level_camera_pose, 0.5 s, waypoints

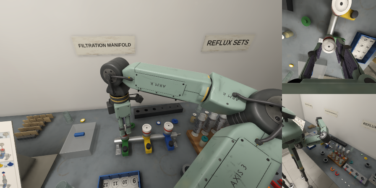R -72 367 304, 0 100 0, 38 0 -93, 39. Base. Camera 1353, 0 55 83, 100 0 0
R482592326500600500538500407039 B500500500

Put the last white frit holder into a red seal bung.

R482595326501600501538500407030
